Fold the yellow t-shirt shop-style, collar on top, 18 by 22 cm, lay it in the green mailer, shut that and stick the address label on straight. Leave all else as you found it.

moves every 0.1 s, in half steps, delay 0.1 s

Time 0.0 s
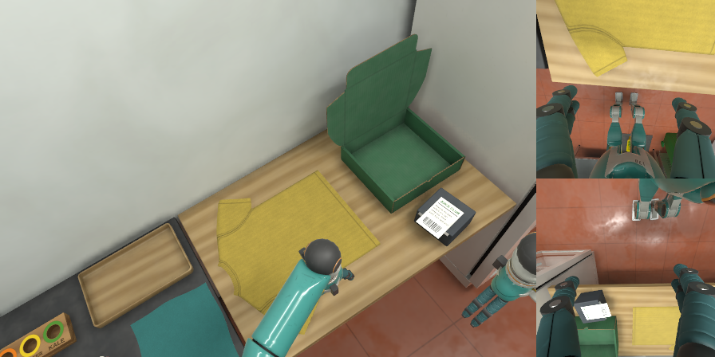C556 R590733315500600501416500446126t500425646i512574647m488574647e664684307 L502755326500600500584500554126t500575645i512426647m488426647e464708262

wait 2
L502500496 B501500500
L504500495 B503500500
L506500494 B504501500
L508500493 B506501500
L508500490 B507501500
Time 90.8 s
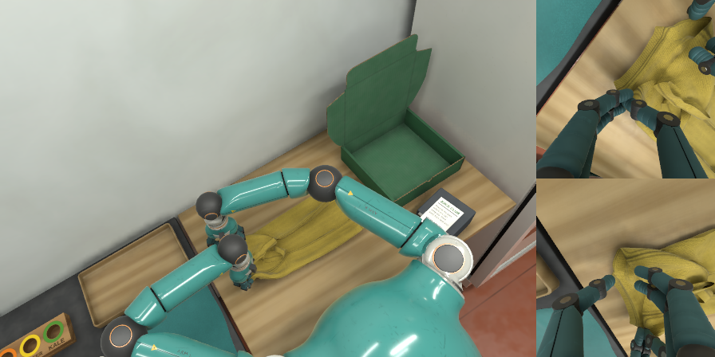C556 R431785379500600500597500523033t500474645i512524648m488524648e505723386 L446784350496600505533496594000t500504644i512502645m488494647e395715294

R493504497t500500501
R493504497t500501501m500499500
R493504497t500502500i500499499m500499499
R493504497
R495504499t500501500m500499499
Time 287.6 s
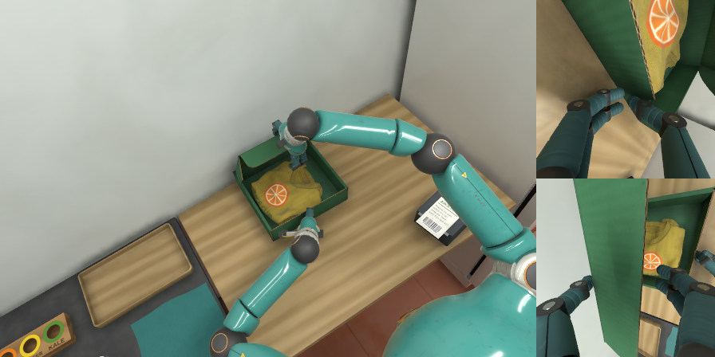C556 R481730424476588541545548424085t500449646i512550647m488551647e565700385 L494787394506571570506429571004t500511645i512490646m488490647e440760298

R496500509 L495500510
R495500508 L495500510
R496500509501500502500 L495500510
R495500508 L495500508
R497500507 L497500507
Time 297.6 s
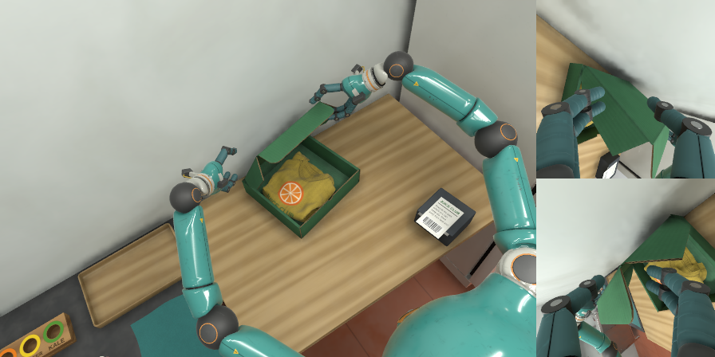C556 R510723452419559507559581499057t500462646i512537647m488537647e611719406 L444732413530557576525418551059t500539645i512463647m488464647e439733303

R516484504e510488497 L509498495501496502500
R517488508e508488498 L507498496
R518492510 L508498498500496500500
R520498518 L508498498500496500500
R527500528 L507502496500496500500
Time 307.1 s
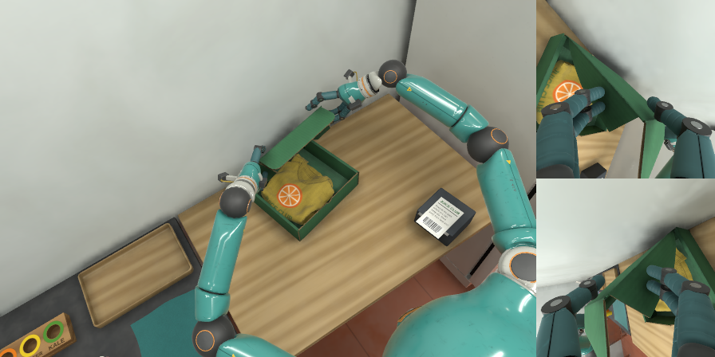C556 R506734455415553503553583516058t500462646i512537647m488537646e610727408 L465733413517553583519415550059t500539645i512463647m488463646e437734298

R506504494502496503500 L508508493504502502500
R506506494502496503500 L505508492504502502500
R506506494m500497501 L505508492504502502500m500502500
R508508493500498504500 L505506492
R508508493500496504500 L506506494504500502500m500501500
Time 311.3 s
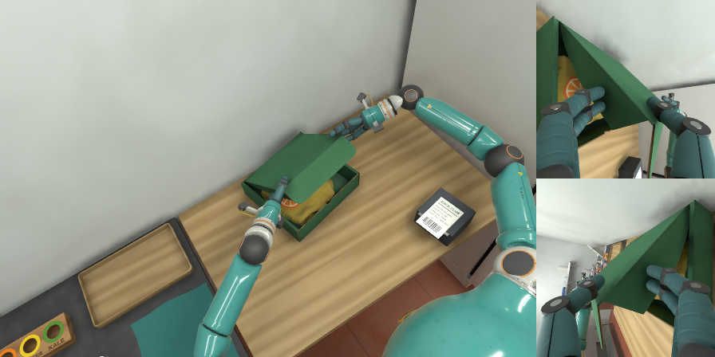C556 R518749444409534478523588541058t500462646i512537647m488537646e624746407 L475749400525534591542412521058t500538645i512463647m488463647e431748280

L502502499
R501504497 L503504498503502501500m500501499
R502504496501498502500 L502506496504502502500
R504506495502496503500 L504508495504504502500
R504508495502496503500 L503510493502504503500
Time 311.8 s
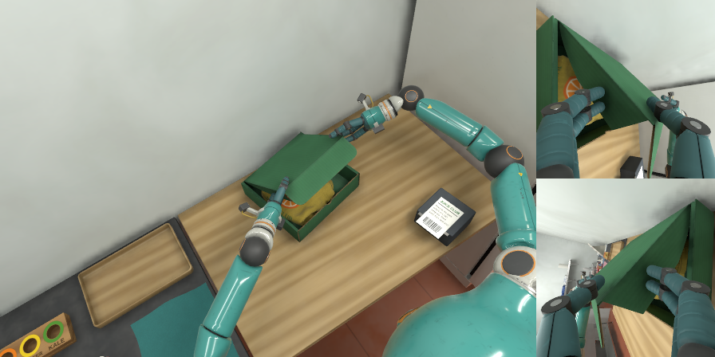C556 R518750444409533476521588543057t500462646i512537647m488537647e624747407 L476750399526533591544412519058t500538645i512463647m488463646e431748279

R504508495502496503500 L503510493502504503500
R506506494502496503500 L504510495504504502500
R504508495501496502500 L504510495504504502500t500497500m500502501
R504508495501496502500 L504510495
R502508496504496502500m500498500 L504508495504504502500
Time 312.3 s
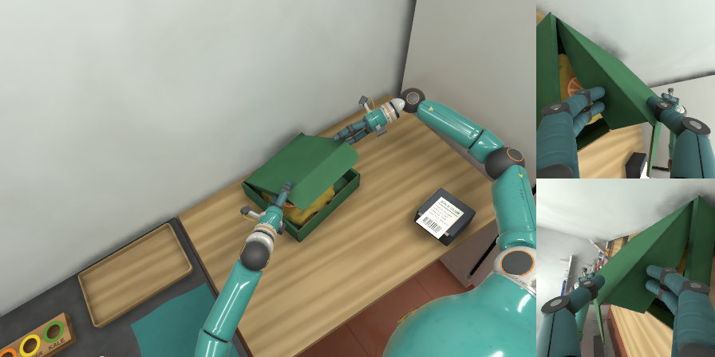C556 R520753442409532474517587545057t500462646i512537647m488536647e625749406 L477752398528531591547413516058t500538646i512463647m488463647e431750277

R502508496504494502500 L504508495504504502500
R502508496 L502508496502504503500
R502508496501496502500 L502508496502504503500t500499500
R503508498502496503500 L502510496504502502500
R503510498504496502500 L502510496504502502500
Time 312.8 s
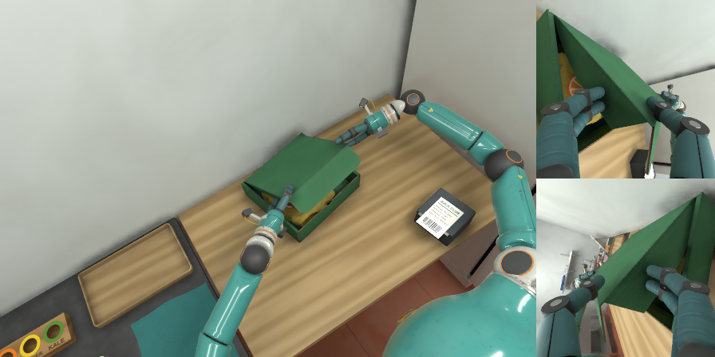C556 R521755441410531471514586549057t500462646i512537647m488536647e625750406 L477755397530530591549414512058t500538646i512463647m488463647e431751275

R502510496503496501500 L502510496502504503500
R502508496503494501500m500499500 L501508497502504503500m500502499
R501508497 L502508499t500499499
R501508497501496502500 L502508499503502501500
R501508497501496502500 L502508496504504502500
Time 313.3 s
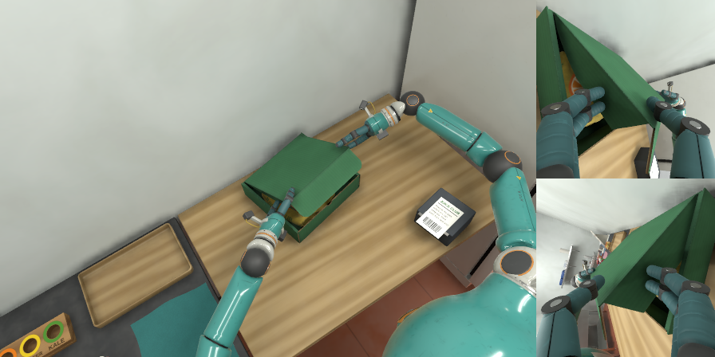C556 R521757441411531468511585551057t500462646i512537647m488536647e624752406 L478757396531529591552415509058t500538645i512463647m488463646e431751274

R502508499501496502500 L501508497m500502500
R500504500503496501500m500500501 L501506497499502503500t500499500
R500502500501498497500
R501498502499502491500m500501500 L502502496496500500500
R503496505499506487500 L501502495492498498500
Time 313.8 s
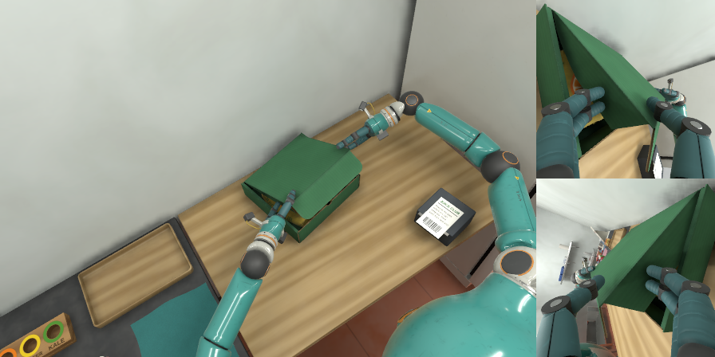C556 R522758441412533466512585552057t500462646i512537647m488536647e623751406 L478758395532530590553416509058t500538645i512463647m488463646e431751274

R504494507500508484500 L501500495489498497500
R505492509499508482500 L500500496489498497500
R507490512499508482500 L499500494489498497500m500502501
R506488513499508482500 L499500494489498497500
R505490511499508482500 L499500494490498499500
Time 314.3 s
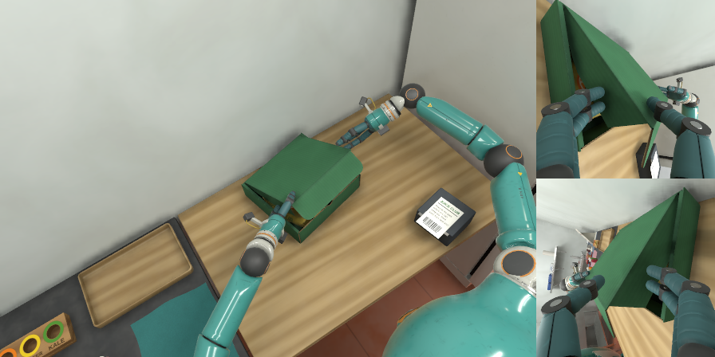C556 R523756443416546472529582549057t500462646i512537647m488537647e623744407 L478759393531538587551416519058t500538645i512463647m488463647e430748274

R505488509499508482500 L497500495490498499500t500498501m500502500
R504488507499508482500 L499500494489496497500
R502486503499508482500 L500500496489496497500
R501492502500506488500
R500496500500502496500 L499500498497500499500m500501499
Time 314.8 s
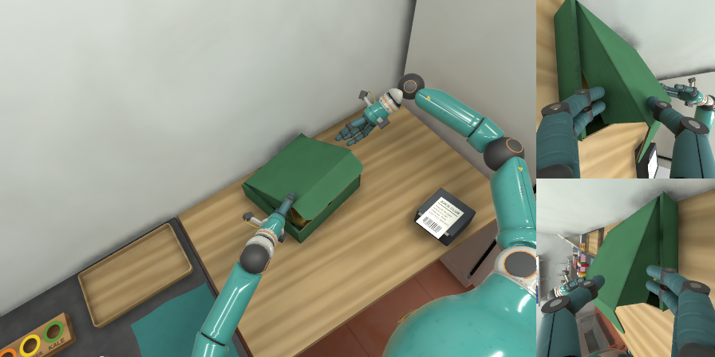C556 R524753445422558477544577546057t500462646i512537647m488537647e621738408 L478759392529545584549417527058t500538646i512463647m488464647e430745275

Lt500498499
L500500500
Le500494500
R499496498499508494500 L500500500496498498500
R499490498495518489500 L500500500489498497500
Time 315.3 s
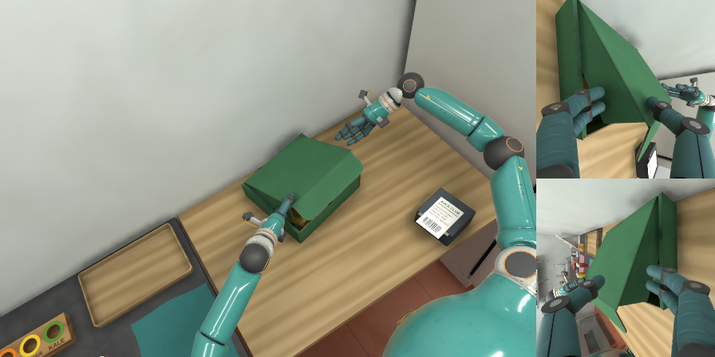C556 R524753445423559478547577544057t500462646i512537647m488537647e621737408 L478759392529546584549417529057t500537645i512463647m488464646e430744275

R498484497495522484500 L501500497486498497500
R500484496495524484500 L502500496485496498500m500500501
R499482494495524484500 L501500497484496496500
R499480494493522485500 L501500497486496497500t500499500m500499500
R498480492493522485500 L501500497486496497500t500499500
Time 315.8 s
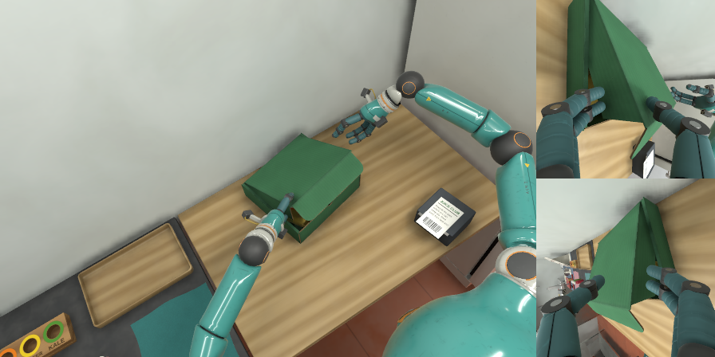C556 R524748444428569491565571528057t500462646i512537647m488537647e623730407 L478759391528556578545421541057t500537645i512463647m488464647e431741279

R498482492495522484500 L501500497485498498500t500500499
R498484492495522484500 L501500497485498498500t500500499
R498488492493522485500 L501500497486496497500t500499500
R498490489493524488500 L502500496486496497500
R500494488495526491500 L502500496486498497500
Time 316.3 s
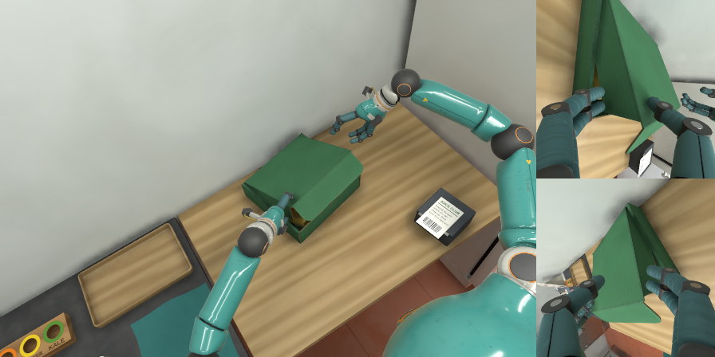C556 R524744442437578501578563509057t500462646i512537647m488537647e622723406 L478759390528566570541426553059t500539645i512463647m488463647e431739283

R501494486497528495500 L501498497487498498500
R501494483496528498500 L501498497489498497500
R501494478496528498500 L501496497490496499500
R502498476496528498500 L501496497490496499500
R502496476496528498500 L502496499489498497500
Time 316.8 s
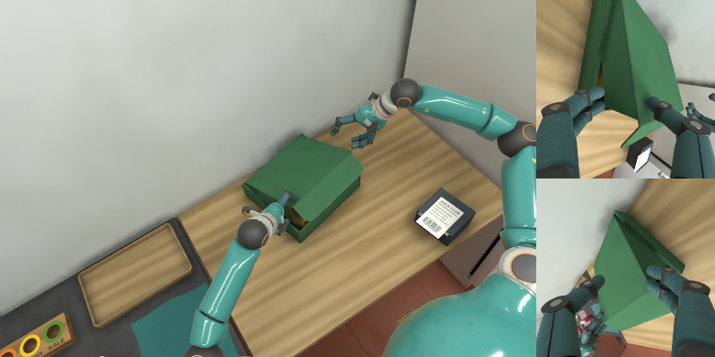C556 R524743437442580515579560486057t500462646i512537647m488537647e625719405 L478758389527572564539431561058t500538645i512463647m488463646e432737286

R503498475495528499500 L502496499489498497500
R501498474495528499500e501478495 L502498499489498497500
R501498474496528498500e501480495 L502498499489498497500
R499498475496528498500 L502498499490498499500
R498502478496524498500 L500500500493498500500
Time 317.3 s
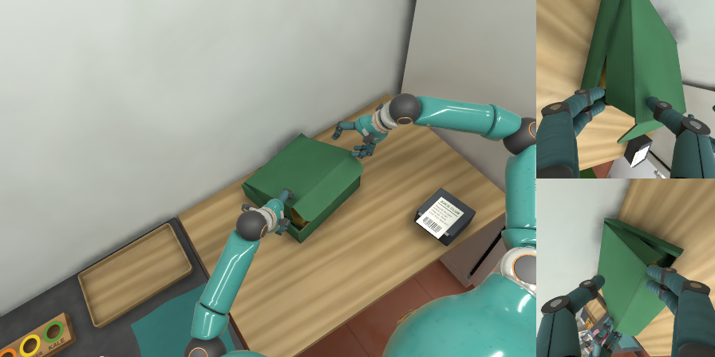C556 R524742431448581527573558464057t500462646i512537647m488537647e625715404 L479758389528578557536437569058t500538645i512463647m488463646e434735290

R499502479497520499500
R497502480500518500500 L500500500497500499500
R497504480500516500500 Lt500500501
R495506480500514500500
R495510480499514498500
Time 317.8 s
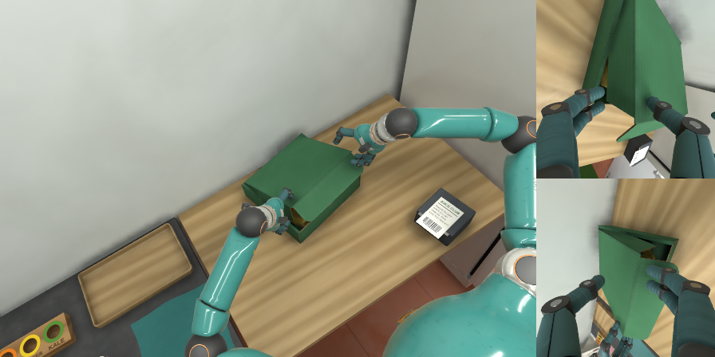C556 R523743426453581535565558452057t500462646i512537647m488537647e623714404 L479758389528579555535438570058t500538646i512463647m488463646e434734291

R496510482499514498500
R496510482500514500500
R493512481500514500500 Lt500499499
R494512483500514500500
R493510485500512500500
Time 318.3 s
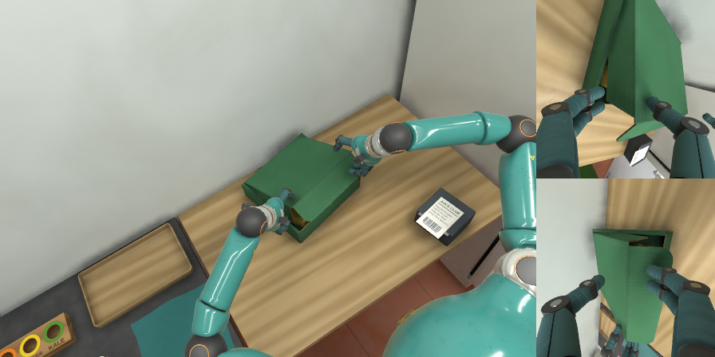C556 R522746421459582540559558443057t500462646i512537647m488537647e619713404 L479758389528579555535438570058t500538646i512463647m488463646e434734291

R497508490500508500500
R498506492499504498500
R499504498
R500502500500502500500
hold
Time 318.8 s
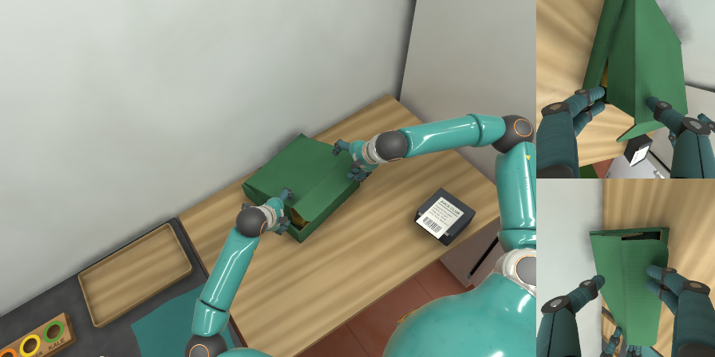C556 R521747419461582542556557440057t500462646i512537647m488537647e617713404 L479758389528579555535438570058t500538645i512463647m488463646e434734291

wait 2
Lt500500501
R500502500
R500506500
R498508501 L500500500t500500499
R498510501 L500500500t500500499
R498510501500498500500
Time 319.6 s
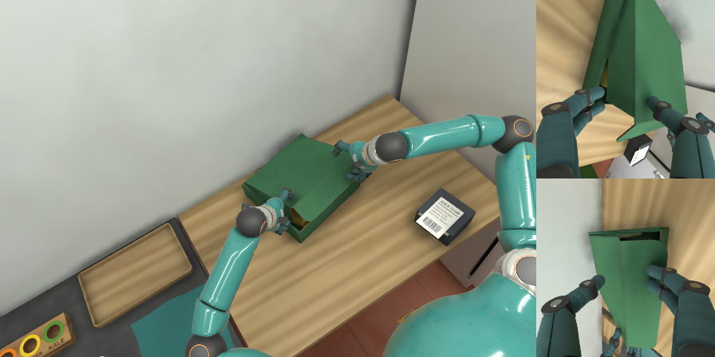C556 R521748419461582542556558440057t500462646i512537647m488537647e617714405 L479758389528579555535438570058t500538646i512463647m488463646e434734291

R498510501
R498510501i500501500
R498512504 L502500499
R498512504m500501500
R498510504 L499502498
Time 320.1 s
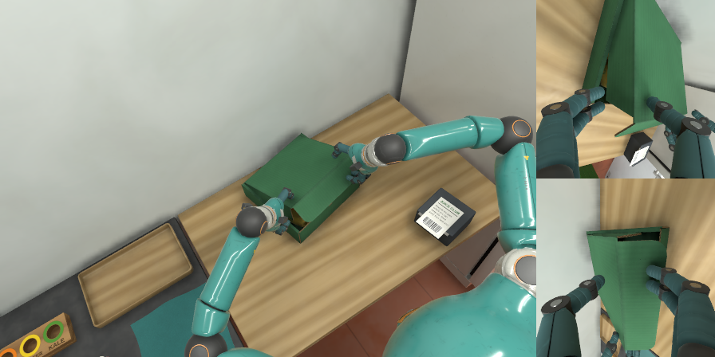C556 R521751420461582542556557441057t500462646i512536646m488537647e617715405 L479758388528579555536438570058t500538645i512463647m488463646e434734291

R496510505
R496512505 L500502500
R496512505 L501502502
R493510504 L499504503
R493510504
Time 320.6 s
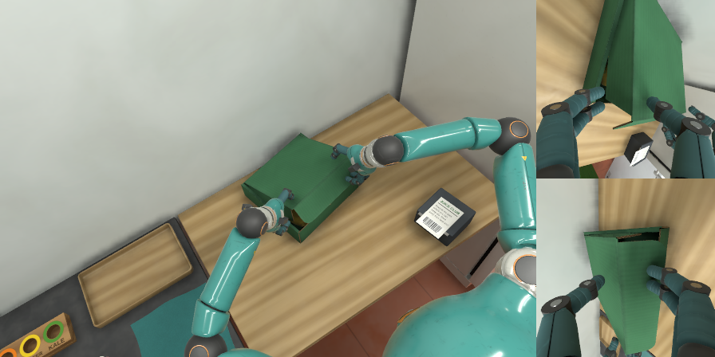C556 R520754421461582542556557441058t500462646i512537646m488537647e616716406 L479758388528579555536438570058t500538645i512463647m488463646e434735290

R494510506 L498502501
R494508506m500499500 L498502501
R492508507 L498504501
R494510509 L498504501
R495510508 L498504501
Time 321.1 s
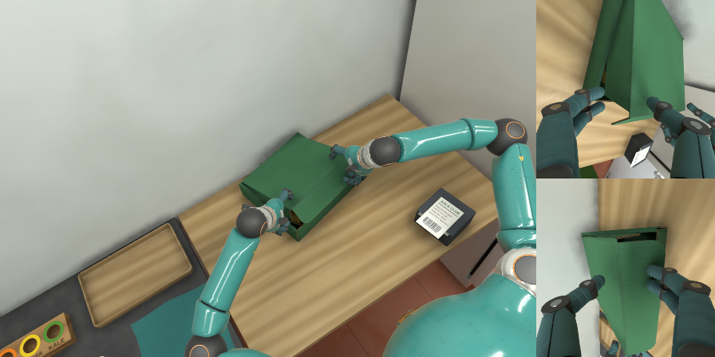C556 R518756422461582542557557441058t500462646i512537646m488537646e615717406 L478759389528579555535438570058t500538645i512463647m488463646e434735290

R495510508 L499504503
R494510506 L499504503
R492508507e496500500 L497504502
R492508507e497496499 L498504501
R492508507 L498504501
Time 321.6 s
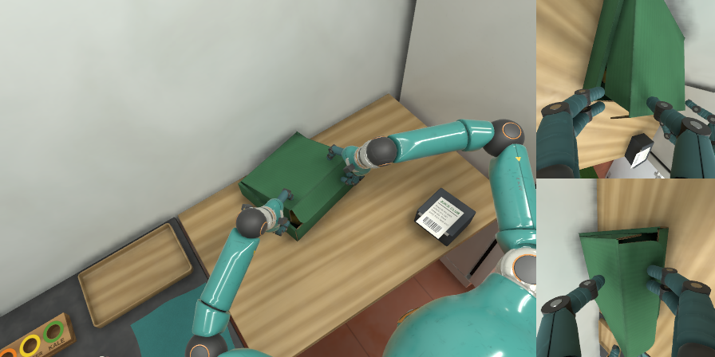C556 R517758424461582542557557441058t500462646i512538647m488538646e614718406 L478760389528579555536438570058t500538645i512463647m488463646e434736290

R494508509i500499500 L500504500
R494508509 L500504500
R494508509 L500504500
R494508509 L498504501
R492506507i500498501
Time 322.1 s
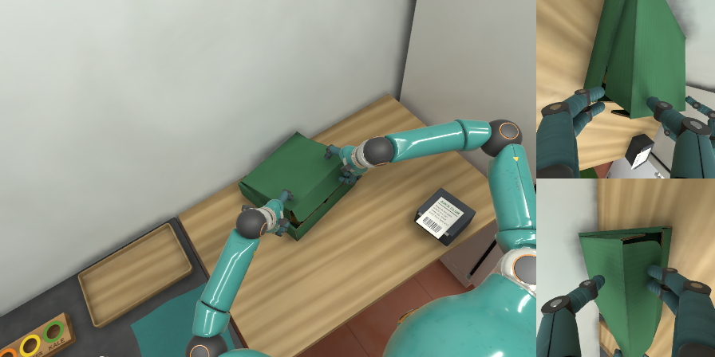C556 R516760425461582542557557441058t500462646i512538646m488538646e612719406 L478761389528579555536438570058t500538645i512463647m488463647e434736290

R496504505
R498504504m500498500 L500502500
R498502504i500497500
hold
Rm500497501
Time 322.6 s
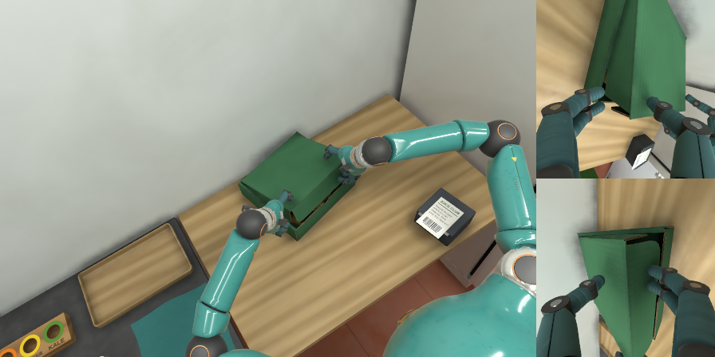C556 R515761426461582542557557441059t500462646i512538647m488538647e612719406 L478761389528579555536438570058t500538645i512463647m488463646e434736290

hold
Rm500497500
Ri500496499
R498502504
R496502505m500497500 L500504500
R494502506m500497500 L500506500
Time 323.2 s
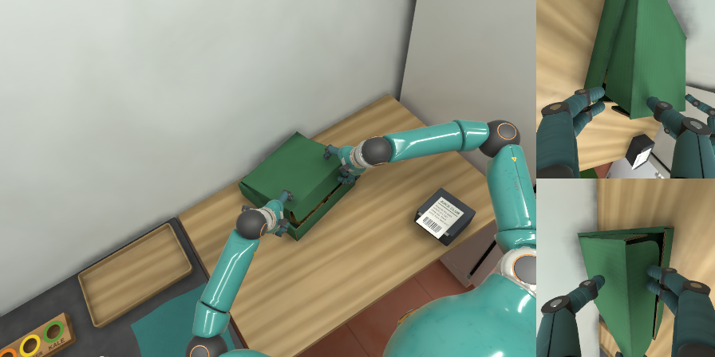C556 R515761426461582542557557441058t500462646i512537646m488537647e612719406 L478761389528579555536438570058t500538645i512463647m488463646e434736290

R494502506 L500506500
R494504506 L500506500
R496506505 L500506500
R496506505 L500508500
R498506504 L502508499
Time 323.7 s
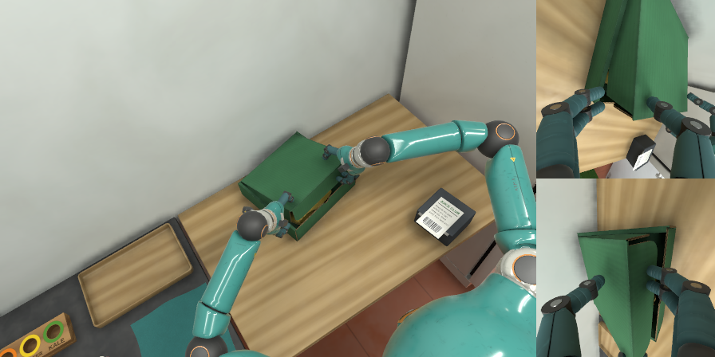C556 R514762426461582542557557441057t500462646i512537646m488537647e611719407 L478763389528579555536438570058t500538645i512463647m488463646e433737290

R498508504 L502508499
R498508504 L502508499
R498510504 L502508499
R498510504 L502508499
R498510504 L500508500t500499501
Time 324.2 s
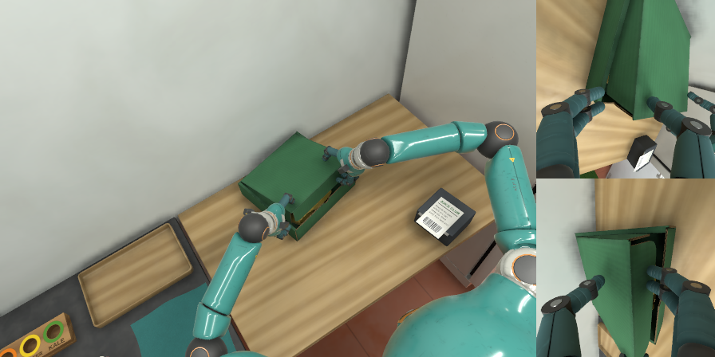C556 R514764426461582542557557441057t500462646i512537646m488537647e611720407 L479764388528579555535438570059t500539645i512463647m488463646e433738289

R499508503 L500508500
R499508503i500498501 L502508499e499496494
R499508503 L502508499
R498508501 L501506502t500499500
R498510501i500497500 L501508502
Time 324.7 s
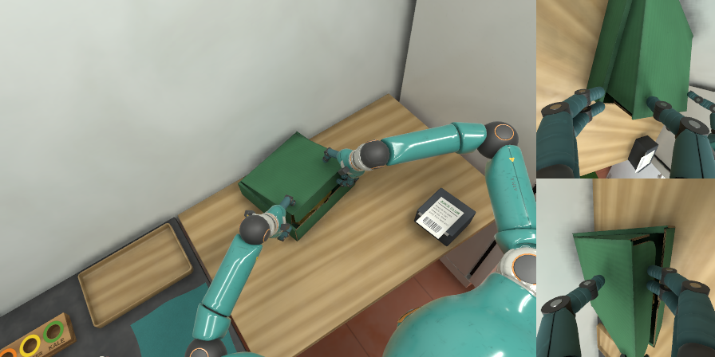C556 R514766426461582542557557441058t500462646i512537647m488537647e611721407 L479766388528579555535438570058t500538646i512463647m488463646e433738289

R499506503 L500506500
R499506503 L502506499t500500499
R498508501m500497499 L502508499
R498508501 L502508499
R498508501i500497499 L502508499
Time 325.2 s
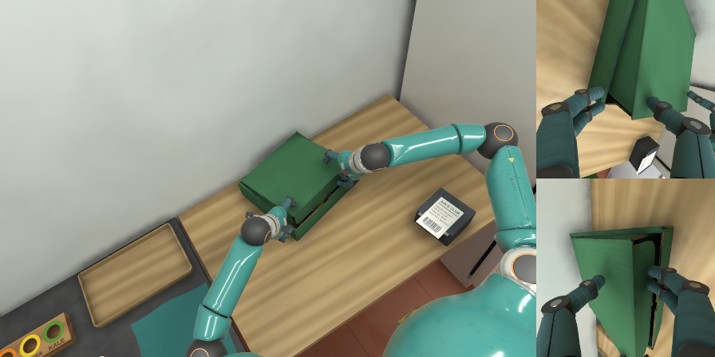C556 R515768426461582542557557441058t500462646i512537647m488537646e612722407 L480768388528579555535438570058t500538645i512463647m488463646e433738288

R501506502 L500506500
R501506502m500498500 L500506500t500499500
hold
R498502501i500498500
L500502500
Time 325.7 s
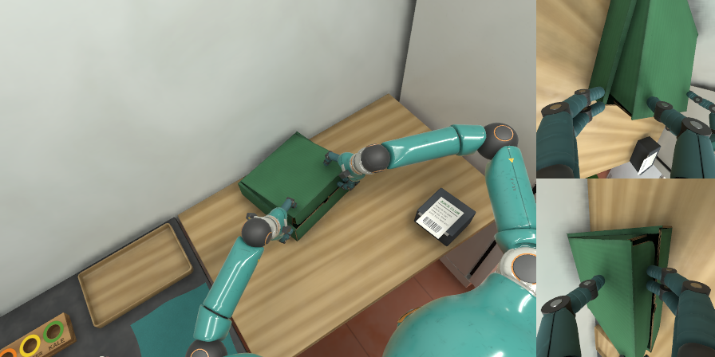C556 R515769426461582542557557441057t500462646i512537646m488537646e612722407 L480769387528579555535438570059t500538645i512463647m488463646e433739288

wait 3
Lt500498501
R500500500m500499501 L500500500498500501500
R502500499 L500500500497500502500
R503500498i500498501 L500502500497500502500
R504500495m500498500 L500502500495500503500
R506500494 L499502498493500504500
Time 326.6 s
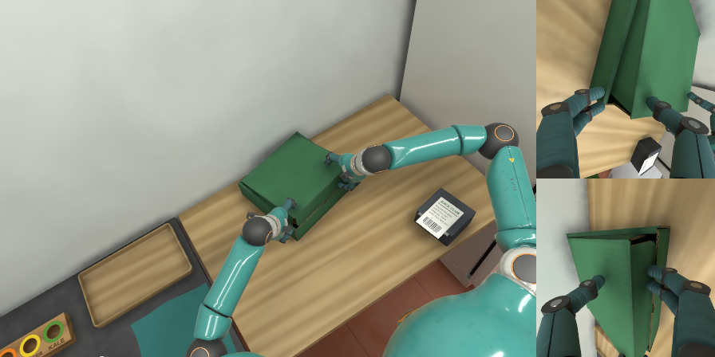C556 R516769425461582542557557441058t500462646i512537647m488537647e613722407 L480769387527580553536440572058t500538646i512463647m488463646e433738289

R508498493498500501500i500498500 L499502498493500504500t500499499
R508498493i500500499m500501500 L499502498493500504500
R508494493i500501500m500501500 L501504497492500502500
R508488493i500502500 L501506497492500502500
R508480493 L501508497493500504500
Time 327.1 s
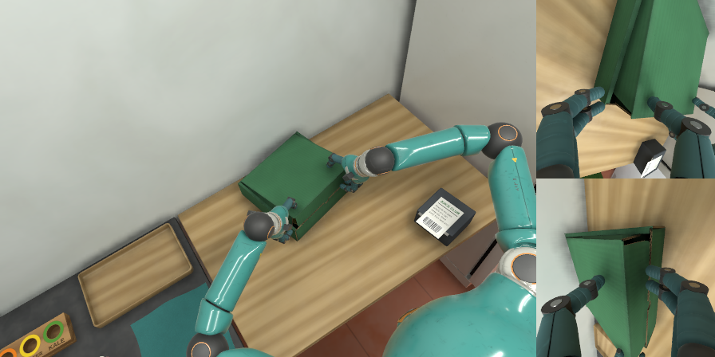C556 R518768423460582541556557440057t500462646i512536647m488536647e615722407 L479769387524584548538446575060t500540645i512463647m488463646e434737292

R505478492 L501506497495500503500t500497500
R502476496 L501506497495500503500
R502476499 L499508498495500503500t500496500
R501474502 L499508498
R498472501 L499506498497500502500
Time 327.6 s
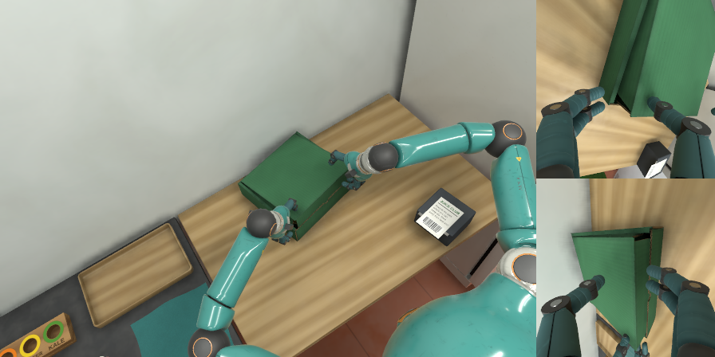C556 R519762422460582541556557440057t500462646i512537647m488537647e615719406 L480771386522587544539451577059t500539646i512463647m488463646e435736293

R498472501 L501506497496500500500
R498476501 L502506499
R498482501 L500508500498500501500
R498488501
R500494500502500499500 L500502500
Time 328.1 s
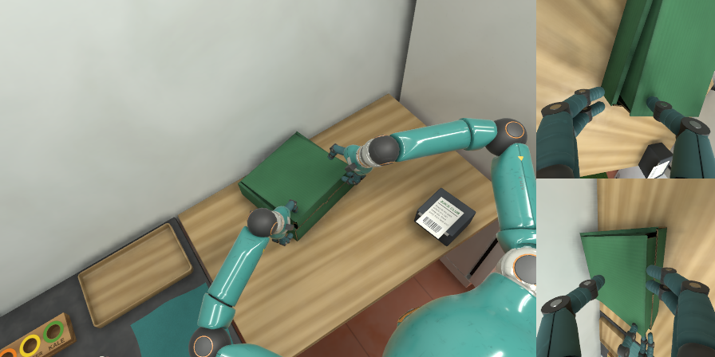C556 R518756422460582541556557440057t500462646i512537647m488537647e615717406 L480773385521588543540452579058t500538646i512463647m488463646e435737294

hold
R500502500
hold
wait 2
L500502500498500501500t500498499
L502506499
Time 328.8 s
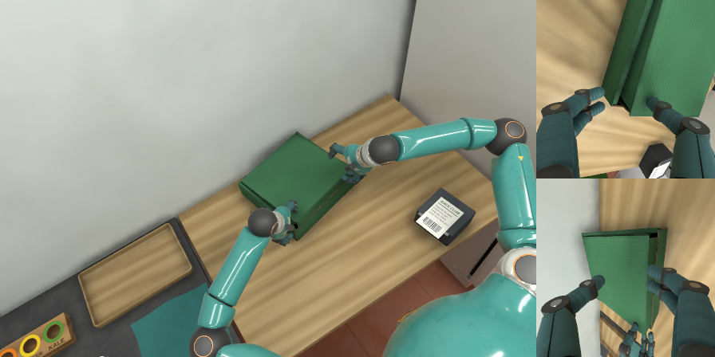C556 R518755422461582542557557441057t500462646i512537647m488537647e615717406 L480773386521588542540453579058t500538645i512463647m488463646e435736294

L502510499
L501512497
L502510499
L502510499t500499500
L502512499
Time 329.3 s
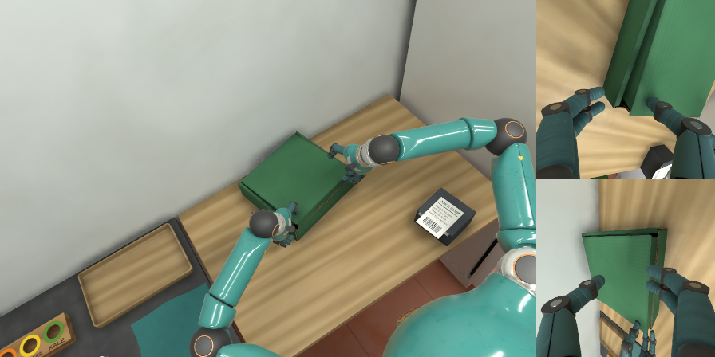C556 R518755422461582542557557441057t500462646i512537647m488537647e615717406 L480775385521588542540453579057t500537645i512463647m488463646e435738294

L500512500t500499501
L500510500
L500508500
L500508500
L500508500
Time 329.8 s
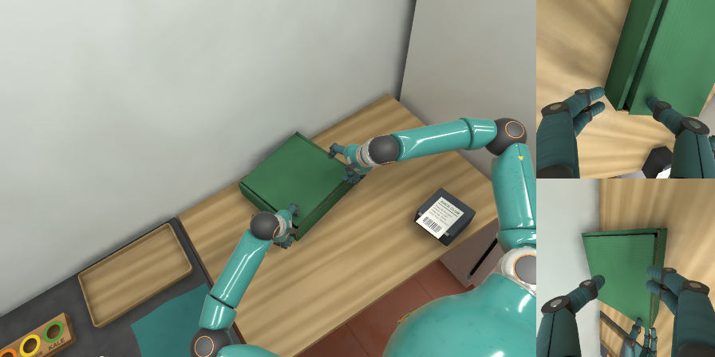C556 R518755422461582542557557441057t500462646i512537647m488537647e615717406 L480778385521588542540453579057t500537646i512463647m488463646e435739294

L500506500t500500501
L500506500t500501500
L500506500
L500506500
L500506500
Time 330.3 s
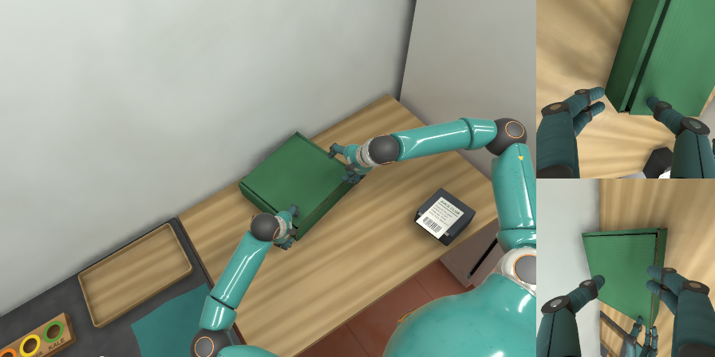C556 R518755422461582542557557441057t500462646i512537647m488537647e615717406 L480779385521588542540453579058t500538646i512463647m488463646e435739294

L500508500t500499500
hold
L501506502
L501506502
L500506500
